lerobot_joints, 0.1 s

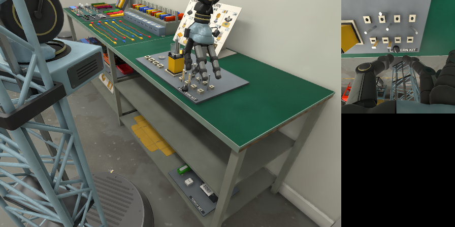R joints 19 34 -23 120 20 39 73, 463 -322 918, -12 9 -99, -64 -77 1, 21, tips 0 -23 176, 30 125 157, 0 21 178, -30 122 159. Torso joints 536. Camera -335 -523 1288, 75 27 -60, 36 -93 2
{"j1.pos": 19.0, "j2.pos": 34.2, "j3.pos": -23.5, "j4.pos": 119.7, "j5.pos": 19.7, "j6.pos": 38.8, "j7.pos": 73.2, "grip.pos": 14, "thumb_x.pos": 0.0, "thumb_y.pos": -23.2, "thumb_z.pos": 175.7, "index_x.pos": 30.3, "index_y.pos": 124.9, "index_z.pos": 156.7, "middle_x.pos": 0.0, "middle_y.pos": 21.1, "middle_z.pos": 177.9, "ring_x.pos": -30.3, "ring_y.pos": 122.1, "ring_z.pos": 159.4, "t1.pos": 536.1}

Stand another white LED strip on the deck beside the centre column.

{"j1.pos": 20.3, "j2.pos": 37.7, "j3.pos": -22.3, "j4.pos": 114.6, "j5.pos": 23.0, "j6.pos": 46.3, "j7.pos": 76.4, "grip.pos": 14, "thumb_x.pos": 0.0, "thumb_y.pos": -22.9, "thumb_z.pos": 175.6, "index_x.pos": 30.3, "index_y.pos": 125.5, "index_z.pos": 156.0, "middle_x.pos": 0.0, "middle_y.pos": 20.5, "middle_z.pos": 177.8, "ring_x.pos": -30.3, "ring_y.pos": 125.6, "ring_z.pos": 155.9, "t1.pos": 536.1}
